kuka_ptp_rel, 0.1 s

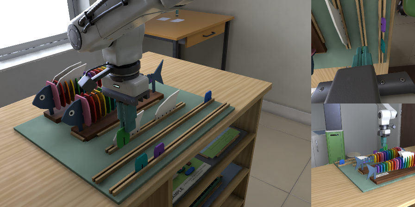R joints -105 77 117 84 -79 -62 80, 555 404 901, 0 0 -100, -90 -43 0, 3. Torso joints 583. Camera 25 604 1259, 78 -40 -48, -47 -88 -2

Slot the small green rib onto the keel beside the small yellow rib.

PTP_REL {A1 0.74, A2 1.74, A3 -0.75, A4 1.80, A5 -1.02, A6 -0.96, A7 -5.68}
GRIP(0.0)
SET_torso({t1 0.9})
